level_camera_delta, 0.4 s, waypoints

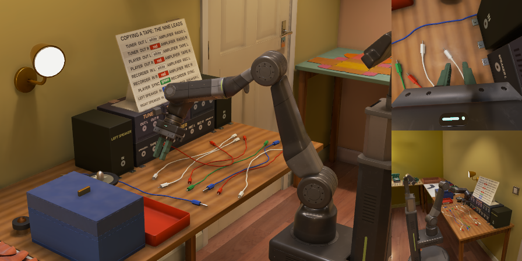R -135 871 2047, -37 86 -35, -69 0 72, 24. Base. Camera 1738, 0 35 94, 100 1 0

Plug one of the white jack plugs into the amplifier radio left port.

R491513474501467499500 B500500500
